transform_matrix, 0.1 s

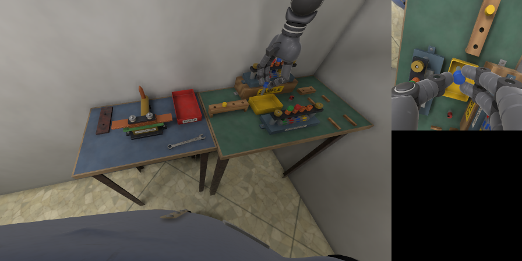R 707 -132 186, 0 1 -100, 74 67 1, 10, tips 0 -17 176, 15 17 178, -15 16 178. Base. Camera 127 15 555, 57 16 -80, 27 -96 0
matrix: -0.669 0.743 0.001 0.707 0.743 0.669 0.011 -0.132 0.008 0.008 -1.000 0.186; gripper: 0.010; thumb: 0.000 -0.017 0.176; index: 0.015 0.017 0.178; middle: -0.015 0.016 0.178
base: 0.000 0.000 0.000

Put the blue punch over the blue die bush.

matrix: -0.599 0.801 -0.002 0.702 0.801 0.599 0.007 -0.179 0.007 0.002 -1.000 0.194; gripper: 0.000; thumb: 0.000 -0.011 0.174; index: 0.015 0.013 0.176; middle: -0.015 0.012 0.176
